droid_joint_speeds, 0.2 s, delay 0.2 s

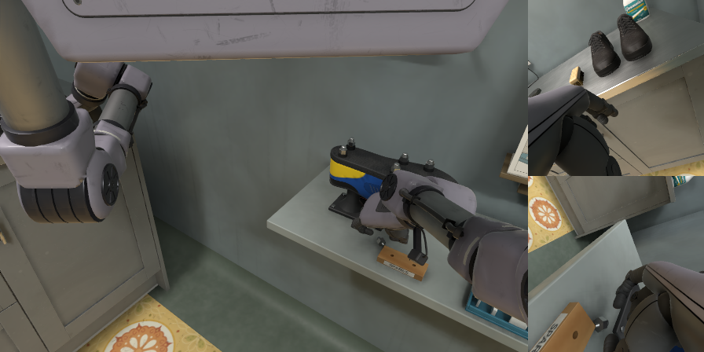R joints -38 0 111 20 -31 -75, 261 -264 808, 38 -36 -85, 63 77 -5, 18, tips 16 23 108, 23 69 109, 5 43 74, -11 40 66, -27 37 59. L joints 4 2 97 -33 -79 66, 474 382 953, 10 3 -99, -43 -90 -7, 96, tips 15 12 123, 26 -105 124, 5 -106 125, -16 -106 122, -40 -102 103. Torso joints 594. Base. Camera -280 17 1320, 84 -5 -54, -6 -100 -1

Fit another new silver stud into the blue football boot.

[0.01, 0.00, -0.01, 0.00, 0.00, 0.00, 0.80, 0.000, 0.000, 0.000, 0.000, 0.000, 0.000, 0.000, 0.000, 0.000, 0.000, 0.000, 0.000, 0.000, 0.000, 0.000, 0.01, 0.00, 0.00, 0.00, 0.00, 0.00, 0.00, 0.000, 0.000, 0.000, 0.000, 0.000, 0.000, 0.000, 0.000, 0.000, 0.000, 0.000, 0.000, 0.000, 0.000, 0.000, 0.000, 0.000, 0.000, 0.00]
